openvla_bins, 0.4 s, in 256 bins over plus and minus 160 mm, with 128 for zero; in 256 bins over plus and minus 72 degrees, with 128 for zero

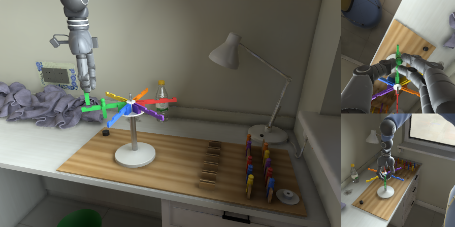R -276 -95 799, -2 89 46, -20 -46 87, 3, tips 0 -14 177, 15 15 178, -15 9 176. Base. Camera 558, -1 -91 -41

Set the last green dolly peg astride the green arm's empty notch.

127 133 131 127 130 127 0 128 128 128 128 128 128 128 128 128 128 128 128
